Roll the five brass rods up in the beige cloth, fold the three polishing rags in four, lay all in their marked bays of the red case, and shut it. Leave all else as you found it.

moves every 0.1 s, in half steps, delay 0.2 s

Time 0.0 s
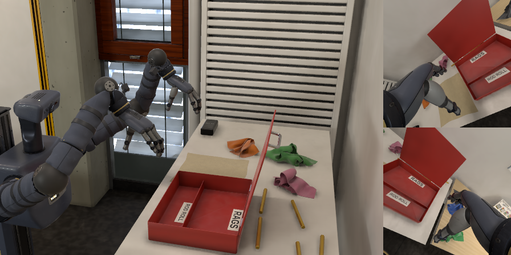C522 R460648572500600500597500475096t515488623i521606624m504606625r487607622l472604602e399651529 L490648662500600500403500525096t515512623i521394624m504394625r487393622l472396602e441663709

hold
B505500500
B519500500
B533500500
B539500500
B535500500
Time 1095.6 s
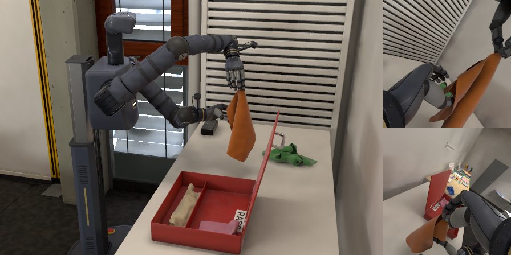C522 R551635695517595472495472404000t516542623i521554625m504552624r488548622l473551609e484591679 L547672705591528470464520409054t515488624i521418626m504419626r487418621l472416609e483698768

Lt500492501i500507500m500507500r500507500l500508500
Lt500487501i500512500m500512500r500512500l500513500
Lt500488500i500512500m500513500r500512500l500513500
Lt500488500i500513500m500513500r500512500l500513500
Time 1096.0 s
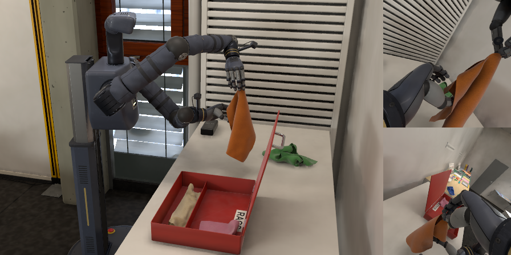C522 R551635695517595472495472404000t516542623i521554625m504552624r488548622l473551609e484591679 L547672705591528470464520409052t515487624i521419626m504420626r487419621l472417609e483698768

Lt500488500i500514500m500513500r500512500l500512500
Lt500489500i500507500m500506500r500511500l500505500
Lt500495499i500507499m500506499r500505500l500505500
Lt500496499i500505499r500507500l500506500
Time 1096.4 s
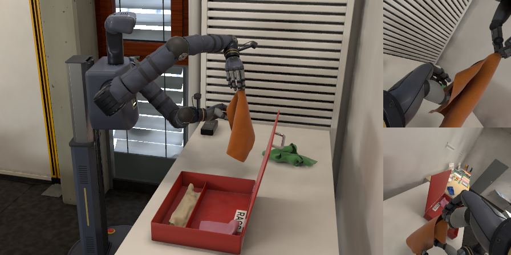C522 R551635695517595472495472404000t516542623i521554625m504552624r488548622l473551609e484591679 L547672705591528470464520409020t515471625i521436626m504436626r487435622l472435609e483698768

Lt501486495i499510497m500506498r500507500l500508500
Lt502477490i499514495m500507497
Lt503477490i499512495m500507497l500504500
Lt502485494i500509497m500504499r500502500
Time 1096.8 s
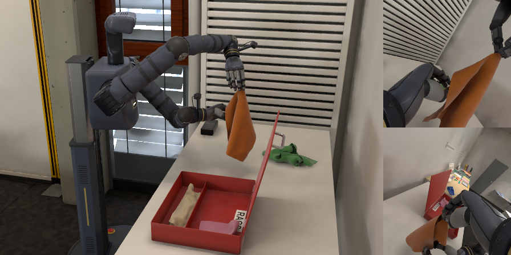C522 R551635695517595472495472404000t516542623i521554625m504552624r488548622l473551609e484591679 L547672705591528470464520409004t515462624i521445625m504443625r487444622l472442609e483698768

Lt502489496i500508497m500502499
Lt501492497i500507498m501502500r500502500l501501500
Lt500496499i499506499l501502500
Lt500499500i499504499m500501500
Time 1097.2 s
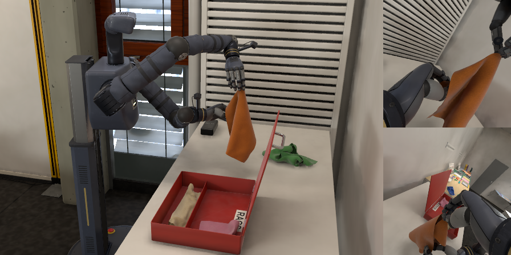C522 R551635695517595472495472404000t516542623i521554625m504552624r488548622l473551609e484591679 L547672705591528470464520409000t516456622i521445625m504445624r487448622l472446609e483698768

Lt500500501r500501500
Lt500500501i500503499r500501500l500501500
Lt500501500i500502499
Lt500501500i500502500m500500501r500501500
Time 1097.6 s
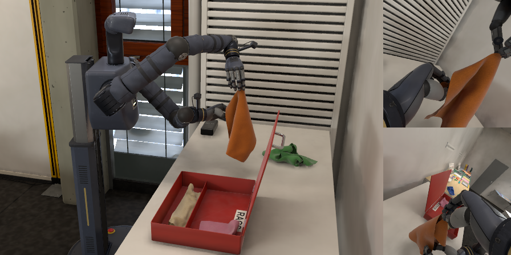C522 R551635695517595472495472404000t516542623i521554625m504552624r488548622l473551609e484591679 L547672705591528470464520409000t515458623i521446625m504446624r487450622l473448609e483698768

Ll500501500
hold
Lt501500501
Lr500501500
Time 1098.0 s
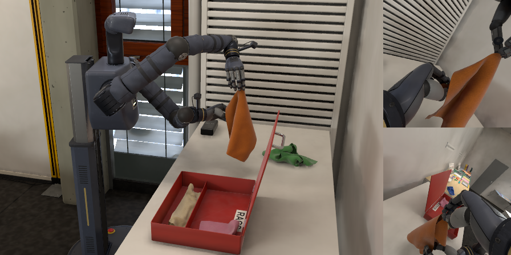C522 R551635695517595472495472404000t516542623i521554625m504552624r488548622l473551609e484591679 L547672705591528470464520409000t515460624i521447625m504446625r487451622l473449609e483698768

hold
Lm500501500r500502500l500501500
Li500502500
hold
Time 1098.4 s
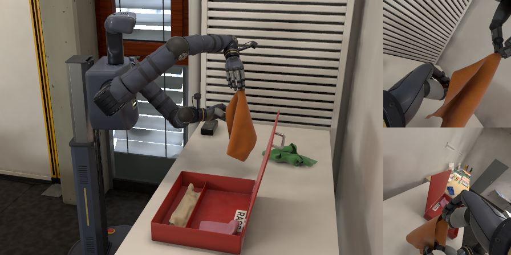C522 R551635695517595472495472404000t516542623i521554625m504552624r488548622l473551609e484591679 L547672705591528470464520409000t515461625i521447625m504446625r487451622l473449609e483698768

Lm500501500l500501500
Lt500498500
Lm500501500
hold
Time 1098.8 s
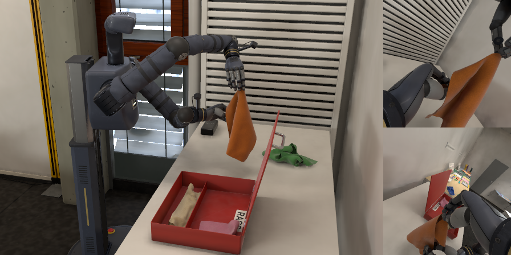C522 R551635695517595472495472404000t516542623i521554625m504552624r488548622l473551609e484591679 L547672705591528470464520409000t515461625i521448626m504447625r487453622l473450609e483698768

Lt500497499i500503499m500502500
hold
hold
hold
hold
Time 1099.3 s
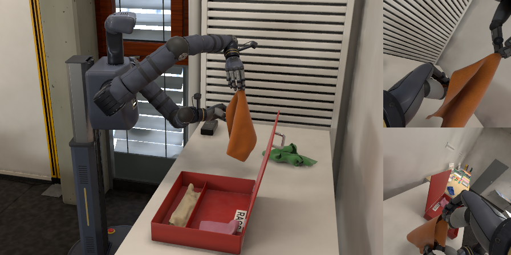C522 R551635695517595472495472404000t516542623i521554625m504552624r488548622l473551609e484591679 L547672705591528470464520409000t515461625i521448626m504448626r487453622l473451609e483698768

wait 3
Lt501491497i499505498m500502498
Lt502484495i499509497m501504498
Lt502478491i499512495m501506497
Li499513495
